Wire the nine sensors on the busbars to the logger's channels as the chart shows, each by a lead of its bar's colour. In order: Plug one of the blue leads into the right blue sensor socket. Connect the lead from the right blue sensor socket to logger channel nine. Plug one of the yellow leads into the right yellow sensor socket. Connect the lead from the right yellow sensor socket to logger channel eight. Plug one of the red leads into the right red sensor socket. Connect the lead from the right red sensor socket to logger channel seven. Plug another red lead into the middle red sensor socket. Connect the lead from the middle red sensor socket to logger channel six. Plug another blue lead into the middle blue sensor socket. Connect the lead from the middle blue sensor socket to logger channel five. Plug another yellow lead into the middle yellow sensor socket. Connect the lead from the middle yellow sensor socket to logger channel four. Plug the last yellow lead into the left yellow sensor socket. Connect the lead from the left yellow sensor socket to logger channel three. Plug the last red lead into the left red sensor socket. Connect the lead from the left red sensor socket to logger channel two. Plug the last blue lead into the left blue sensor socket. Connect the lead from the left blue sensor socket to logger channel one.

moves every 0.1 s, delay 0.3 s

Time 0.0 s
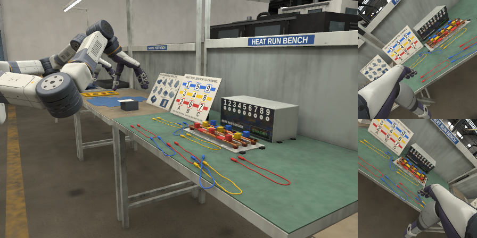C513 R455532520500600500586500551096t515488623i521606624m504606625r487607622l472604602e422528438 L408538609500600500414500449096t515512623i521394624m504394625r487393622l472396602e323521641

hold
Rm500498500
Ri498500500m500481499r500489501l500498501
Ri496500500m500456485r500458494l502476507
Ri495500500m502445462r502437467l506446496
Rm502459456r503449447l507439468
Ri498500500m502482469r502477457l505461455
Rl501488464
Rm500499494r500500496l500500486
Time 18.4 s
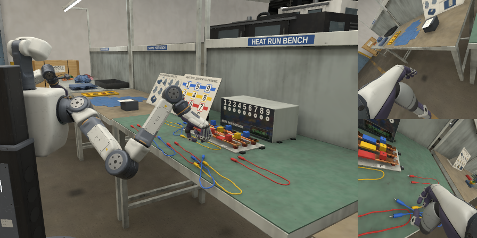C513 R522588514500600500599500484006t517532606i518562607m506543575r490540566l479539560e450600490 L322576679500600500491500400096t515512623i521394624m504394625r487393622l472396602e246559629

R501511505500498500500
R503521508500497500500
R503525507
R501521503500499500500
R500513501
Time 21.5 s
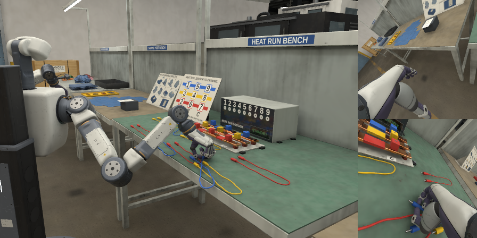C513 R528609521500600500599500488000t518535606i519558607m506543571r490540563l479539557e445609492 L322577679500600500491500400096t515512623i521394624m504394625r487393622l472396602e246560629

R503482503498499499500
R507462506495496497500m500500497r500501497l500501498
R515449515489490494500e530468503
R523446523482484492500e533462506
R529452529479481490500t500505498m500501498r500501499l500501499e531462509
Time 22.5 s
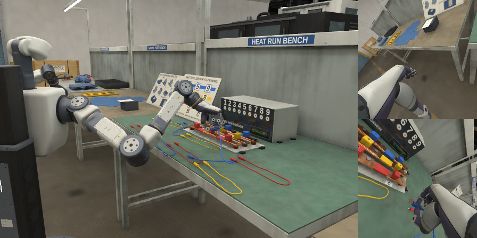C513 R543580534522593469596485521000t517535606i519558607m506544563r490541557l478542552e462589495 L322577679500600500491500400096t515512623i521394624m504394625r487393622l472396602e246559629

R537499536478479488500e512487513
R538501537478479488500e512487515
R540503539478479487500
R542505540478479488500
R541508539480481489500
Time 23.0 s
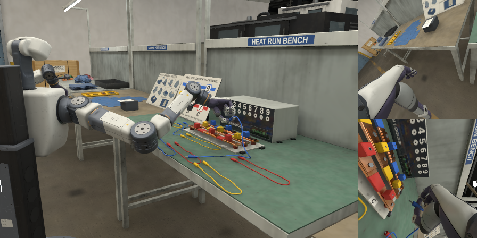C513 R565575554557564449575485565001t518536606i519558608m506545562r490542556l478542551e471576504 L322577679500600500491500400096t515512623i521394624m504394625r487393622l472396602e246560629

R538512535484484491500
R526519524489489493500
R514522513494493496500
R506516504
hold
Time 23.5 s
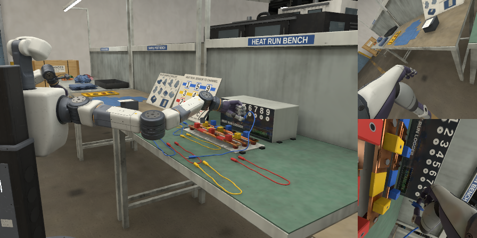C513 R584579573580536453551499586001t518536606i519558608m506545562r490542556l478542551e478568516 L322577679500600500491500400096t515512623i521394624m504394625r487393622l472396602e246560629

hold
hold
hold
hold
hold
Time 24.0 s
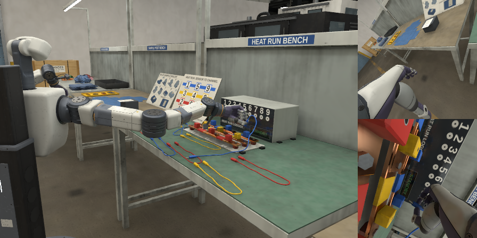C513 R586583574582534454549500587001t518536606i519558608m506545562r490542556l478542551e478568516 L322577679500600500491500400096t515512623i521394624m504394625r487393622l472396602e246560629

hold
hold
R503503497
R506505494
R507507492
R506506493
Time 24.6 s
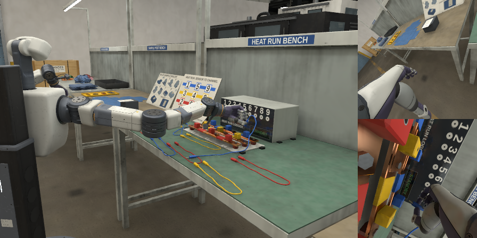C513 R586583574582535454549500587001t518536606i519558608m506545562r490542556l478542551e478568516 L322577679500600500491500400096t515512623i521394624m504394625r487393622l472396602e246560629

R504505496
R501504499
R499503502
R498503501
R498502501
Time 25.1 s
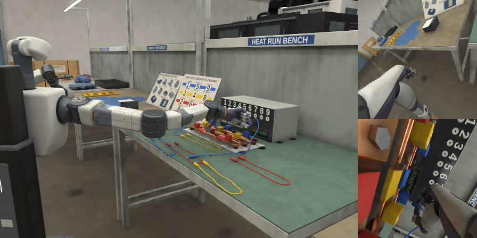C513 R589586571582535454549500587001t518536606i519558608m506545562r490542556l478542551e478568516 L322577679500600500491500400096t515512623i521394624m504394625r487393622l472396602e246560629

R497501501e499505499
R496501502
R496501502
R497501502
R497501502
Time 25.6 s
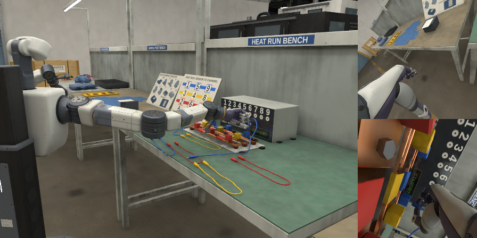C513 R587586572582535455549499587001t517536606i519558608m506545562r490542556l478542551e478569516 L322577679500600500491500400096t515512623i521394624m504394625r487393622l472396602e246559629

hold
hold
hold
hold
hold
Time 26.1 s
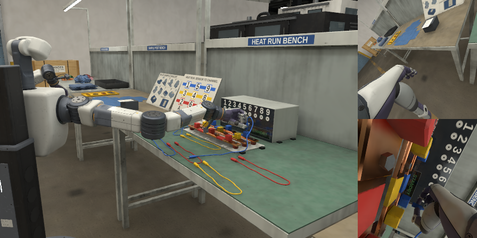C513 R586587573582534454549500587001t517536606i519558608m506545562r490542556l478542551e478569515 L322577679500600500491500400096t515512623i521394624m504394625r487393622l472396602e246560629

hold
R500502500t502511494i502490494m500500502r500501501
R500505499t503519489i503483489r500500501l501500501
R500506499t504523485i504478484
R500507499m500500499r500500499l501500500
R500508499r500501499l500500499
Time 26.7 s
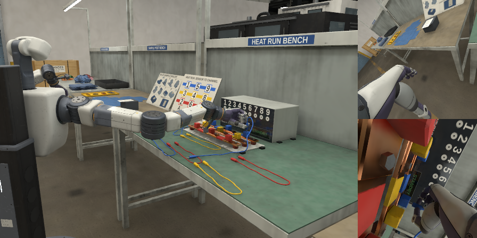C513 R586587573582535455549500587000t517537605i520558607m506545563r490542557l478542551e478569515 L322577679500600500491500400096t515512623i521394624m504394625r487393622l472396602e246559629

R500508499499498500500
R500508499499496500500
R501508498500495500500
R501508498500494501500
R501509498499493501500
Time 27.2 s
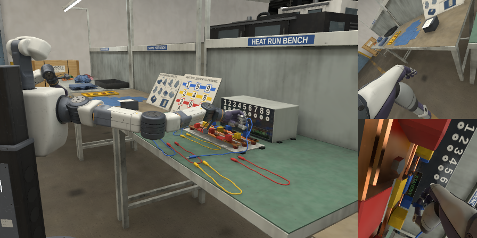C513 R586589573583534456547500588000t516538605i518557607m506545563r490543556l478542551e477570514 L321577679500600500491500400096t515512623i521394624m504394625r487393622l472396602e246559629

R501509498499493500500
R501509498499494500500
R502509499499494501500
R502507499499495501500
R501506498500496500500
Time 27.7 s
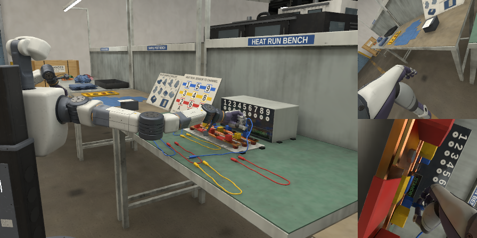C513 R586589573588534466537499593000t516538605i518558608m506545563r490543556l478542551e476570511 L321577679500600500491500400096t515512623i521394624m504394625r487393622l472396602e246560629

R501507499
R501508499
R501508499499500501500
hold
hold
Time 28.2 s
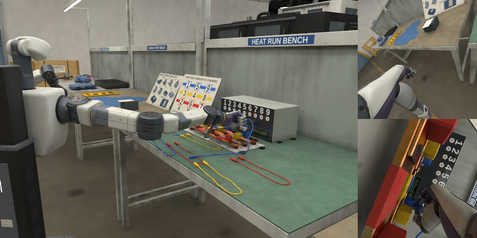C513 R586590573590534472531499595000t516538605i518558608m506545563r490543556l478542551e475569509 L321577679500600500491500400096t515512623i521394624m504394625r487393622l472396602e246559629

R502500500t505517490i504482489
R502499500t501506497i501493497
R501499500t499499500i500501500
Rt499497500i500503500
Rt499497501i499504500
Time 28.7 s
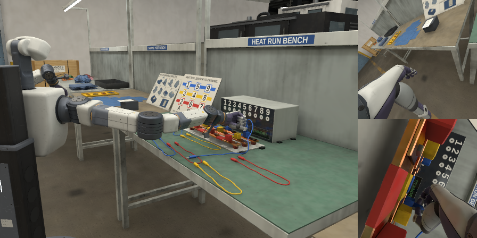C513 R586590573589535471531500595000t517537605i518557608m506545563r490543556l478542551e475568509 L321577679500600500491500400096t515512623i521394624m504394625r487393622l472396602e246560629

R499498500i500502500
R489490504t500499500
R478480507i500501500m500499504r500499502l501498502
R476467508t502499500m500500506r500497504l501497503
R481458506m500500506r500498506l500498505
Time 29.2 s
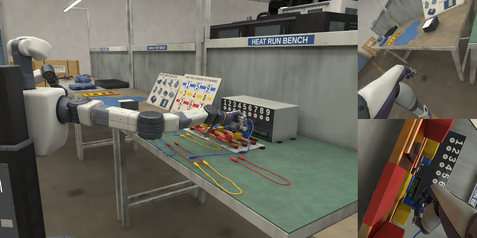C513 R586589573589534471531500595005t515534606i518561608m506545563r490543556l478542551e475568508 L322576679500600500491500400096t515512623i521394624m504394625r487393622l472396602e246559629

R489458504t501498501m500500506r500499503e501495501
R496464502m500499505r500500502l501500503
R500479501t500499500m500499504r500500502l501500502
Rm500500502
R500499500m500500501r500500502l500500502
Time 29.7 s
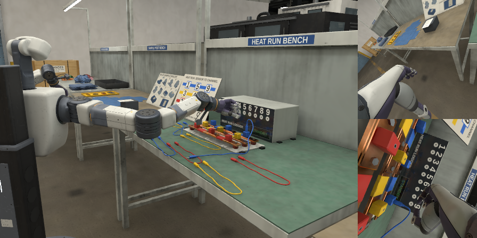C513 R577571576589534471531500595006t517532607i518562608m506544571r490540562l478539556e474565506 L322576679500600500491500400096t515512623i521394624m504394625r487393622l472396602e246559629

Rm500500501r500500502
Rr500500502
Rr500500502 B500500495
B500500484
B500500473
B500500472
